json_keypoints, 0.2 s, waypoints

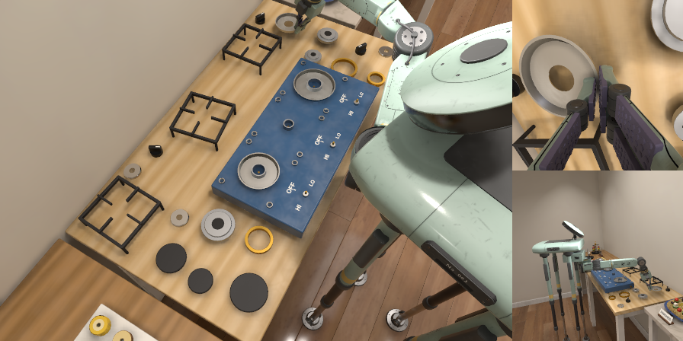R 819 -331 55, 28 1 -96, -96 -3 -28, 3. Base. Camera 59 518 983, 38 -32 -87, -65 -76 0
{"arm": {"points": [786.0, -332.3, 170.0, 830.3, -330.8, 57.9, 808.6, -331.5, 51.6]}, "base": [0.0, 0.0, 0.000]}

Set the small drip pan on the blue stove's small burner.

{"arm": {"points": [756.5, -307.9, 206.0, 799.1, -301.5, 93.6, 780.1, -304.4, 88.0]}, "base": [0.2, 0.1, 0.000]}
